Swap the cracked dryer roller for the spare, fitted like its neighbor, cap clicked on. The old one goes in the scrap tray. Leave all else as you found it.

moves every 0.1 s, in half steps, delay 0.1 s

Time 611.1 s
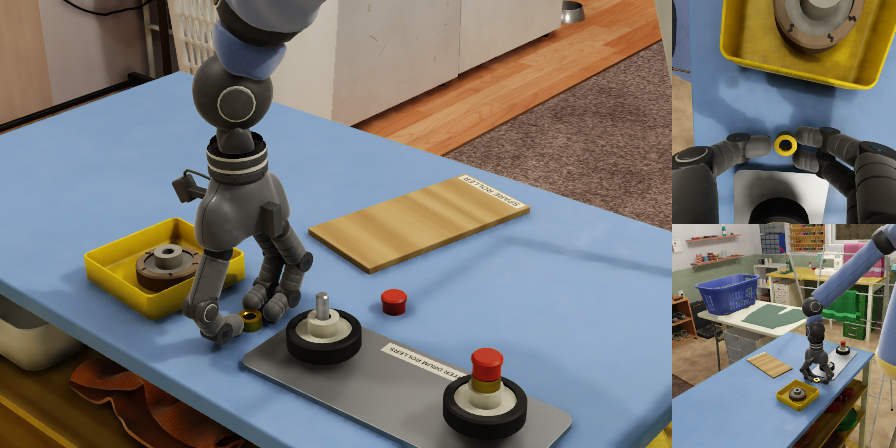C528 R474667500500600500562500579022t500476659i515520660m485520660e509520418

Rt500504500i500495500m500495500
Rt500501500m500495500
R496496501i500500499m500499500
Rt500502498i500500499m500499499
Rt500505497i500499499m500498498
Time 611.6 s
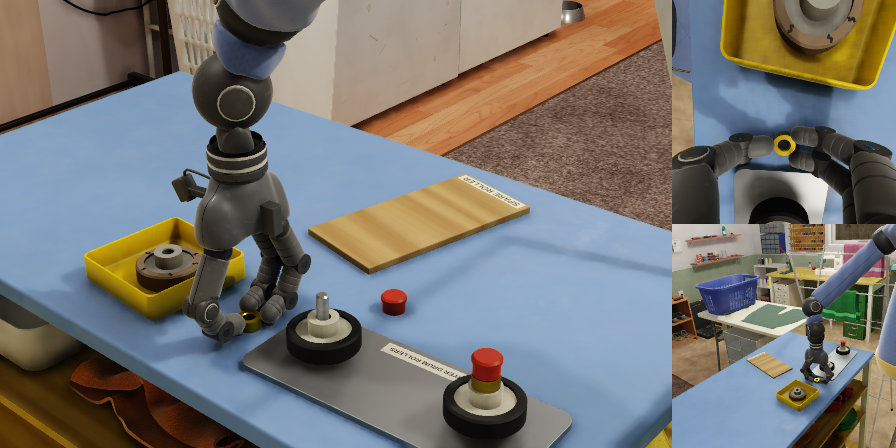C528 R474667501500600500562500579017t500477659i515517660m485516661e509520418

Ri500498499m500497498
Rt500505498i500496499m500495498
hold
hold
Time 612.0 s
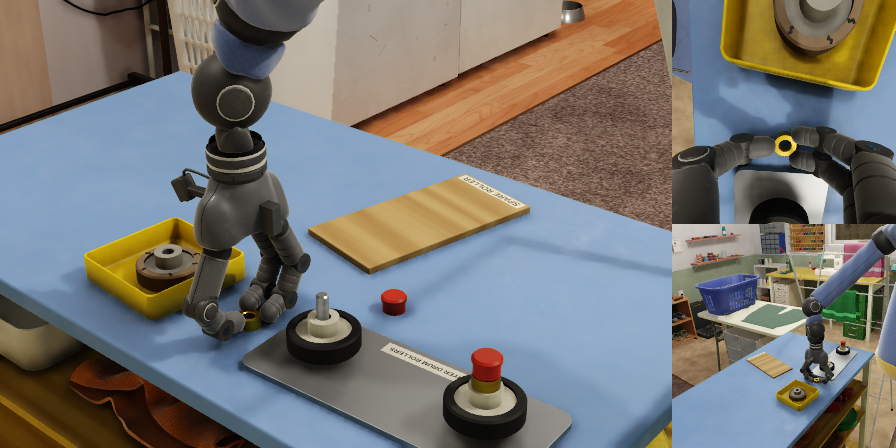C528 R473667501500600500562500579016t500479658i515517659m485517660e509520418

R498488500t500504499
R498472500e506480497
R498450500
R498426502
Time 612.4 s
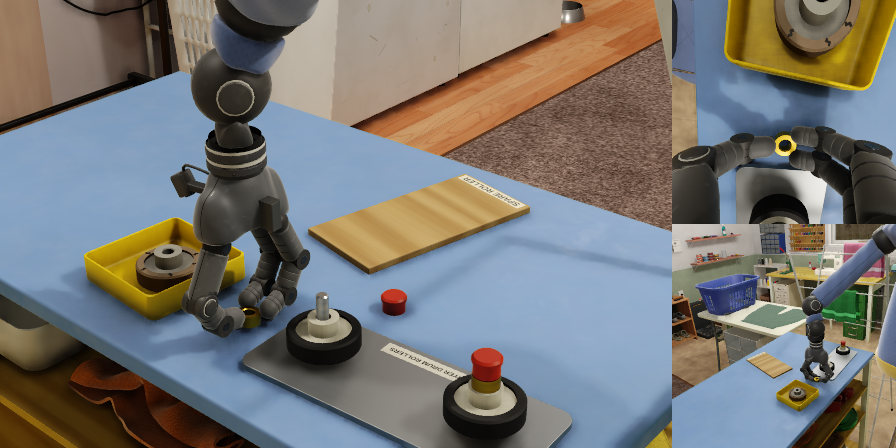C528 R473664501500600500562500579015t500479658i515517660m485517661e509518418

R505414495
R518408482e515442462
R539428465e511450449
R561460449e507462430
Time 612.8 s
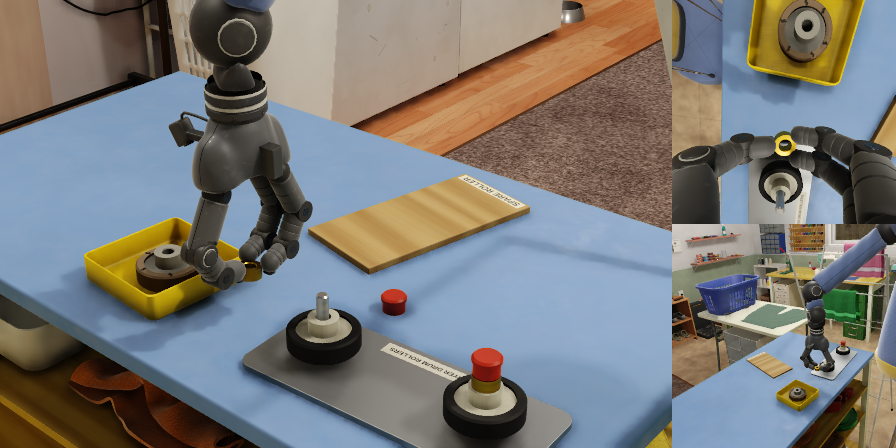C528 R475648499501600500562499579015t500479658i515517660m485517661e512508412

R572486439e502478424
R572496439e499482427
R559496449
R543496463
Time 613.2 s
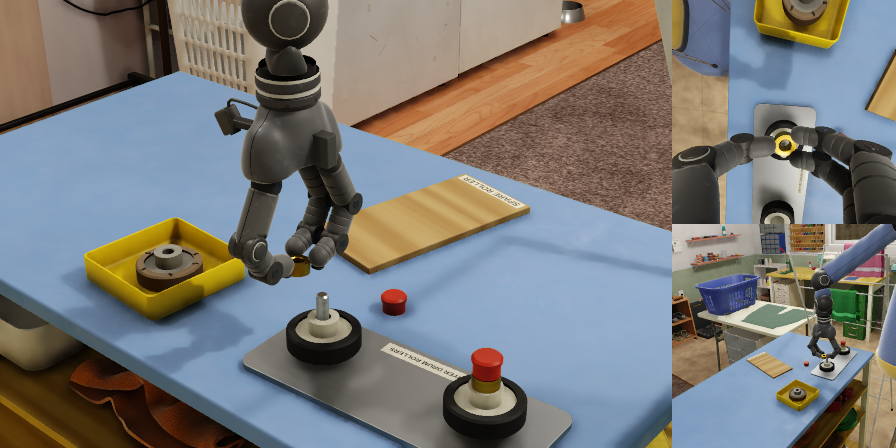C528 R489643488500600500562500579015t500479658i515517660m485517661e513502398

R525496479
R509498491m500494497
hold
hold
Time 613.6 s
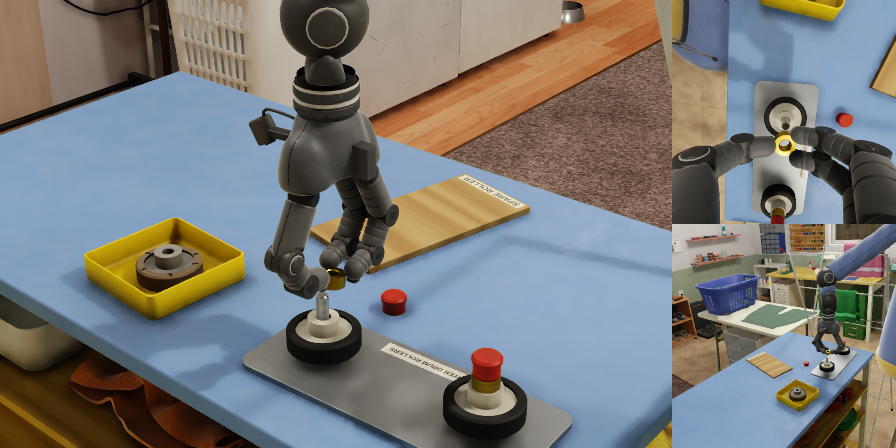C528 R496643482500600500562500579015t500479658i515517660m485517661e512500391

hold
R491506507
R484514512
R482518514
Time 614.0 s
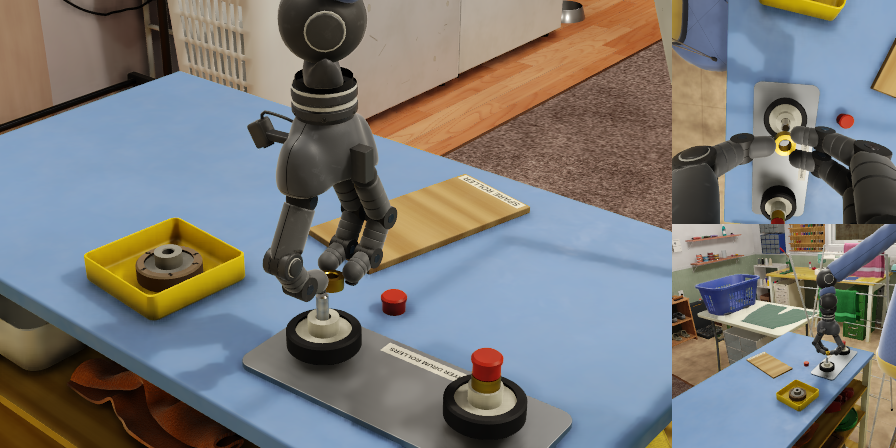C528 R495644483500600500562500579015t500479658i515517660m485517661e512501392

R489516511
R493514505
R496512499
hold
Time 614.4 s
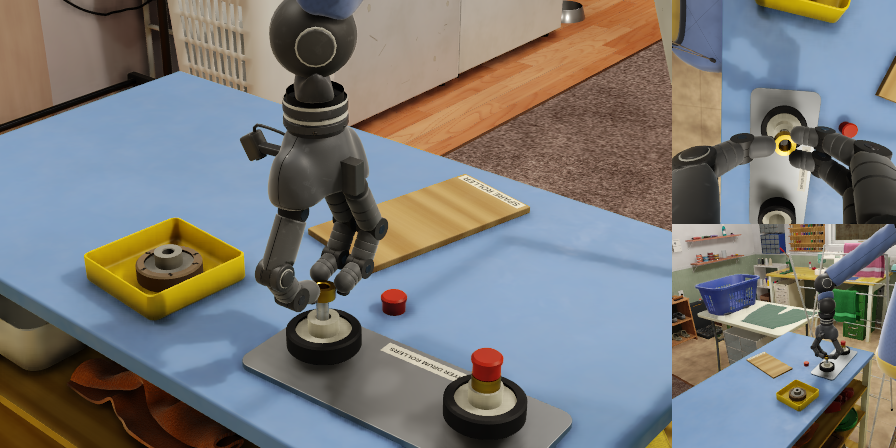C528 R494648485500600500562500579015t500479658i515517660m485517661e512504395

hold
hold
R498506500
R498514500e499506508
R496518499
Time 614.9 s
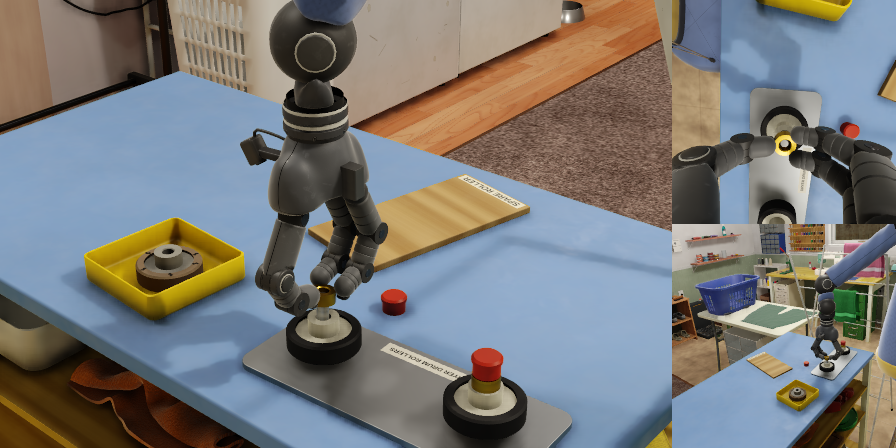C528 R494650485500600500562500579015t500479658i515517660m485517661e512505395

R498516500
R498510500
hold
hold
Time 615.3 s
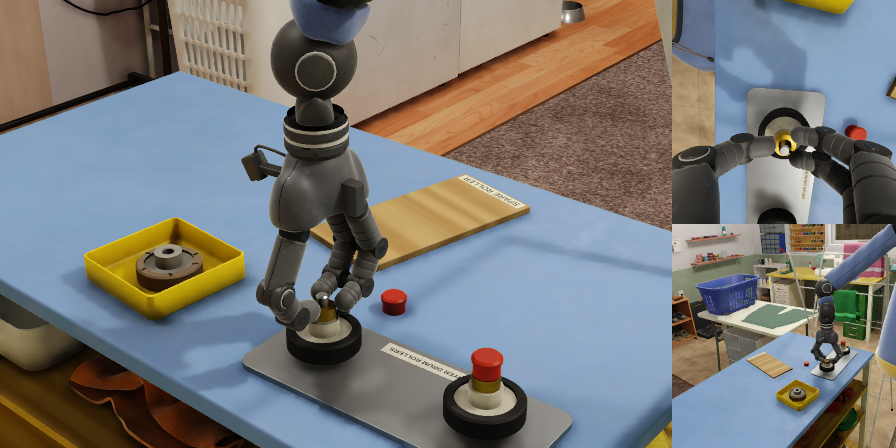C528 R494653485500600500562500579015t500479658i515517660m485517660e512506397

Rt500502499i500498499m500497498
Rt500499500i500499500m500499500
Rt500498500i500502500m500502500
R498494500t500497500i500503500m500503500
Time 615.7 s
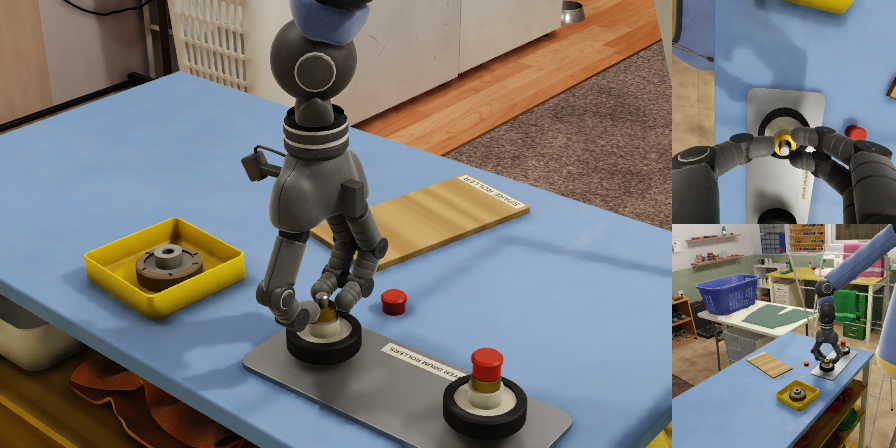C528 R494653485500600500562500579016t500478658i515517660m485517660e512506397

R498480500t500496500i500505500m500505500
R499464504t500493500i500509500m500509500
R510452515t500492500i500512500m500512500
R524450533
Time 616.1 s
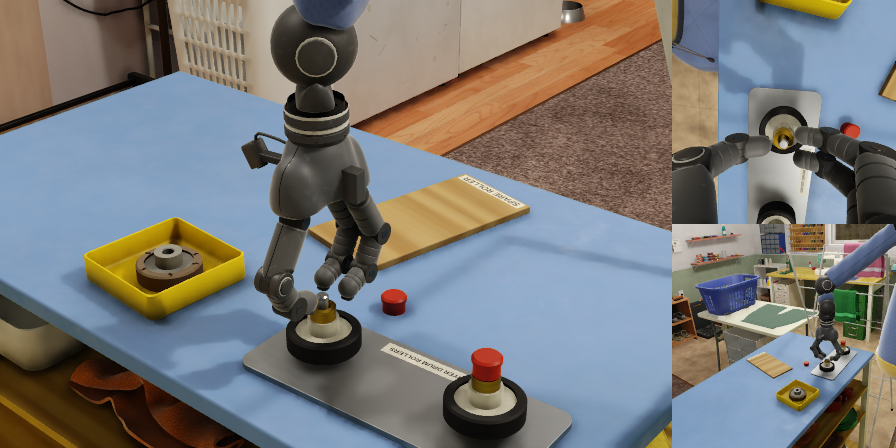C528 R494649485500600500562500579028t500472658i515523660m485524661e512505396

R543466556e506482545
R557486572e506490565
R564500581e502502575
R561514576e499512574
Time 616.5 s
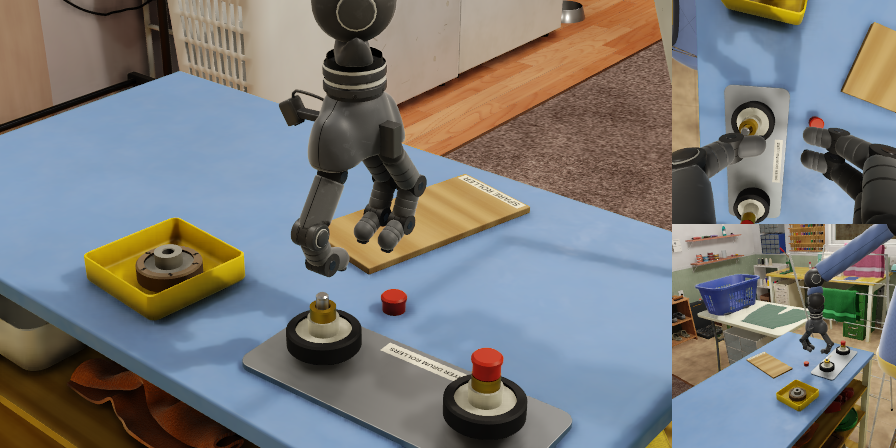C528 R504644497500600500562500579041t500468658i515531660m485531661e513501404

R543538554
R522560529
R507560507
R500544502
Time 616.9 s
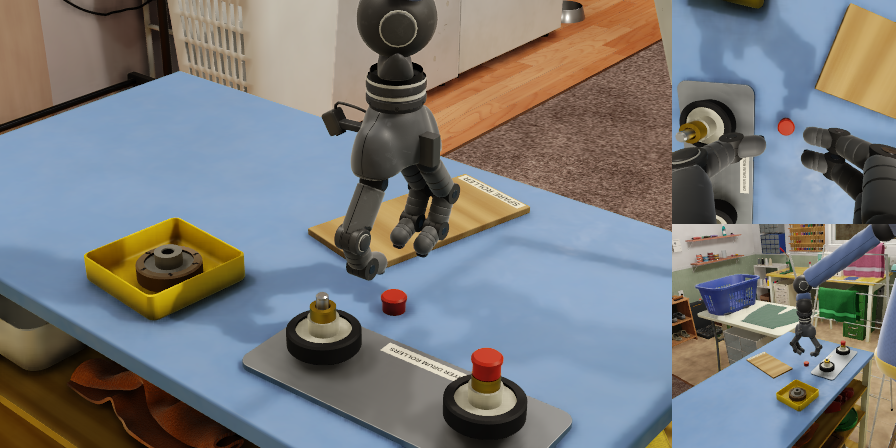C528 R513653507499600499562501579041t500468658i515531660m485531661e512506417

R496524498
hold
hold
hold
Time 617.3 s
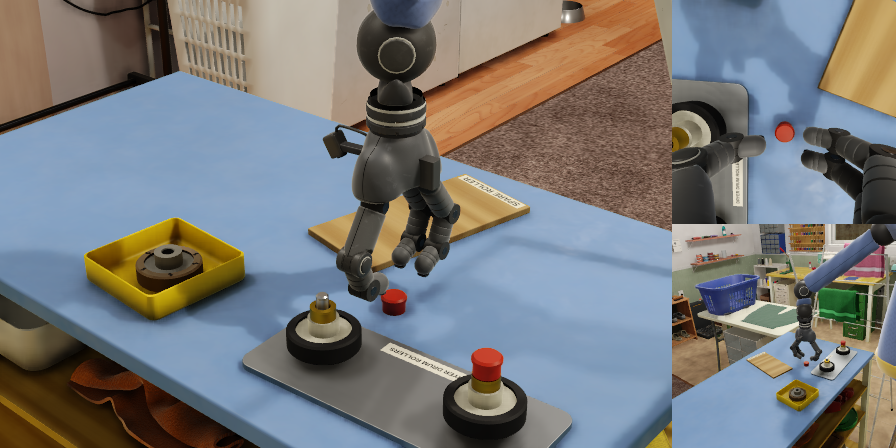C528 R513658507500600500562500579041t500468658i515531660m485531661e511510418

R496510501t500505500i500496500m500495499
R496522501t500506500i500495500
R494530501m500495499
R496526501500500500500t500503500i500495500m500495500e494518513
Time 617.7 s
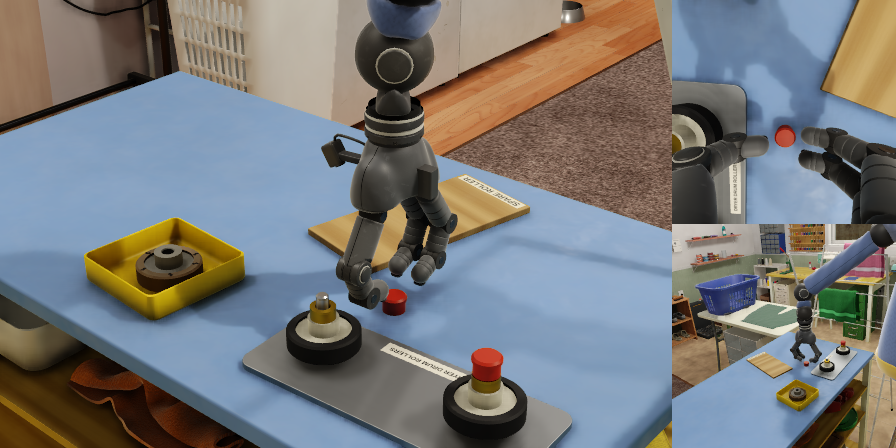C528 R513662507500600500562500579033t500472658i515528660m485528660e511512419

R494514501t500502500i500495500m500495500e496508512
Ri500495500
Rt500502500i500495500m500495500
R498498498t500503500i500495500m500495500
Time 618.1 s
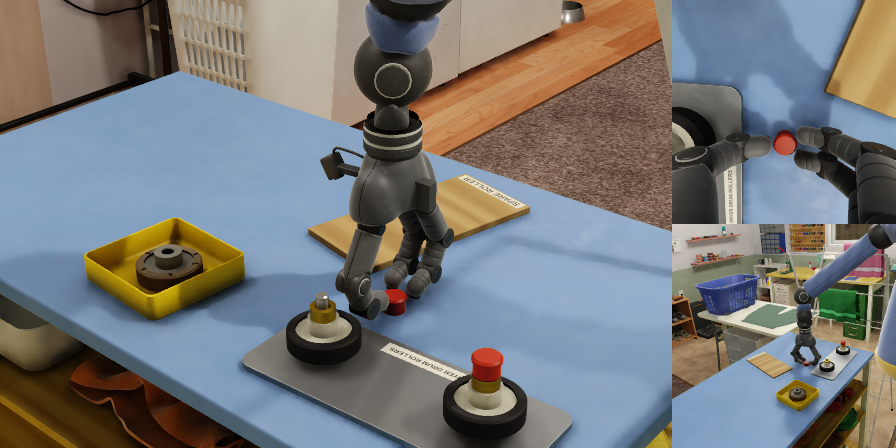C528 R512665508500600500562500579026t500474658i515522660m485523660e510513420

Rt500504500i500495500
Rt500504500i500495500m500495500
Rt500504500i500495500m500495500
Rt500499500i500499500m500500501
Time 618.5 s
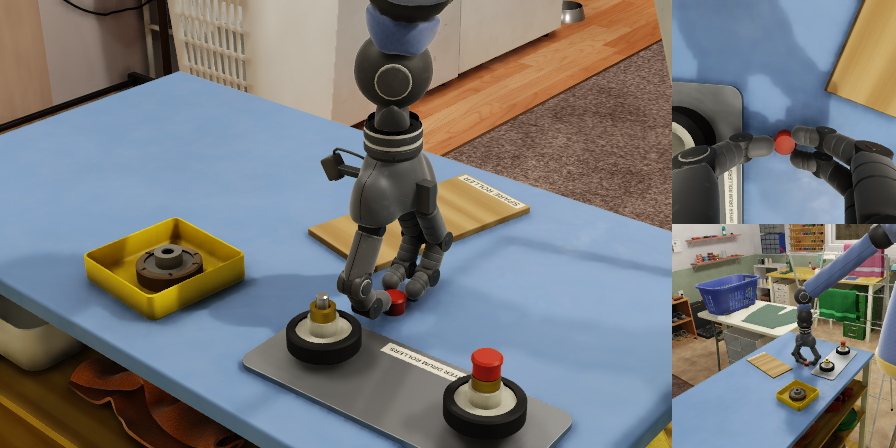C528 R512665508500600500562500579017t500478659i515517660m485518660e510513420

Rt500502498i500499499m500499499
hold
Rt500504498i500497499m500497498
R498484500m500497499
R498468500
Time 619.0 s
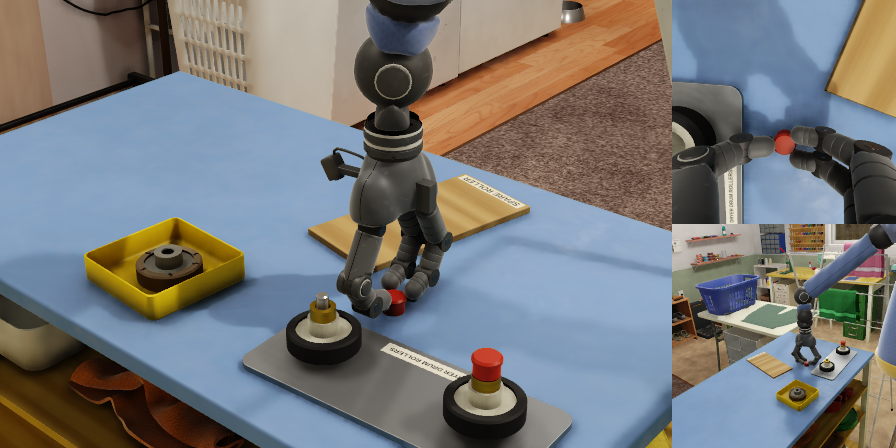C528 R512665507500600500562500579016t500479658i515516660m485517660e510513420

R498442502
R496422501e510460485
R489410491e512450471
R480410471e511450459
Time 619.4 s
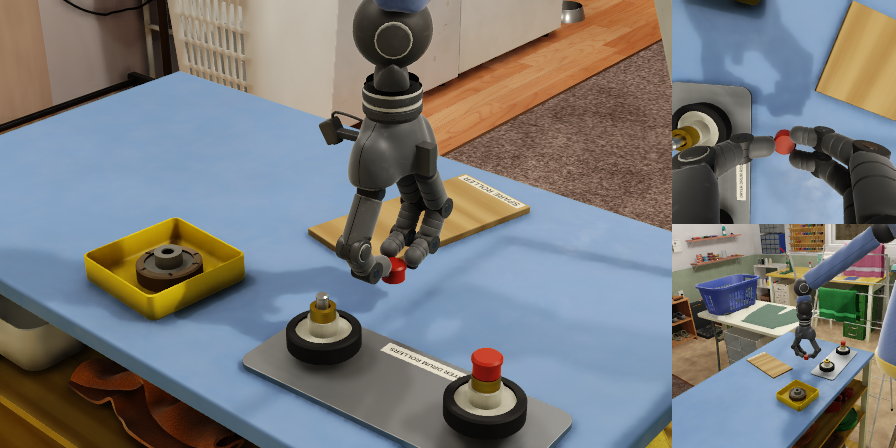C528 R512652507500600500562500579015t500479658i515516660m485517660e512508417

R464434447
R451466425
R446490416
R448498419e496496433
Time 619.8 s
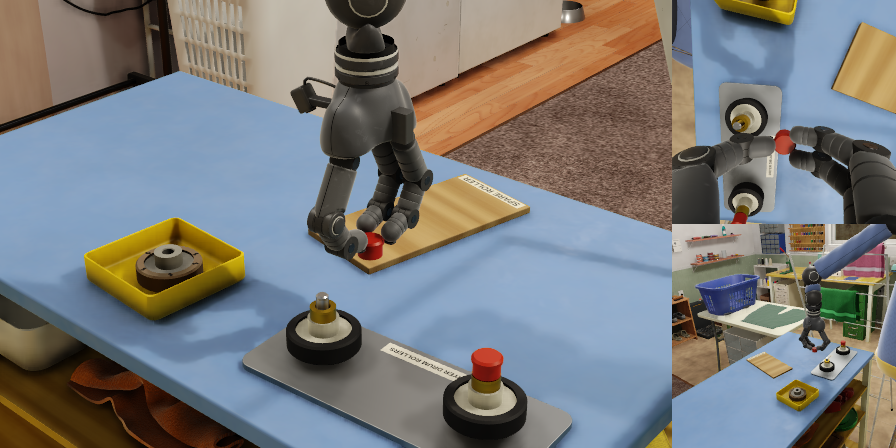C528 R504641495500600500562499579015t500479658i515516660m485517660e513500404

R456500436
R465498455
R479496475t500503500
hold
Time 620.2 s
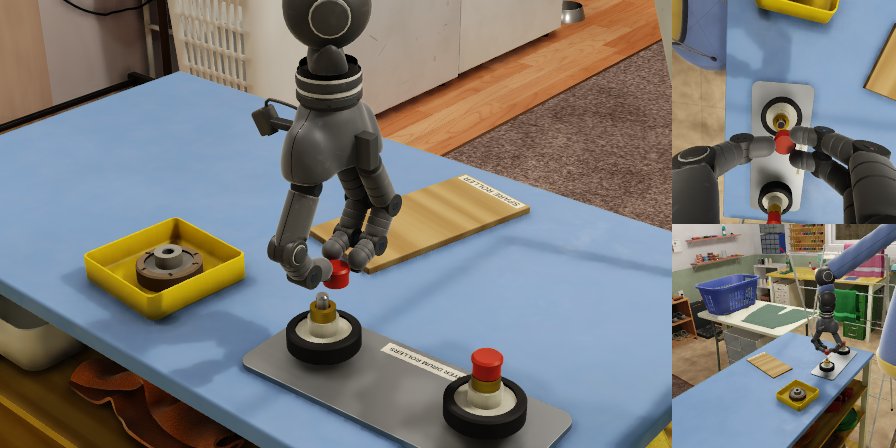C528 R496641483500600500561500579015t500479658i515516660m485517660e513499392

hold
hold
R491508507
R482516512
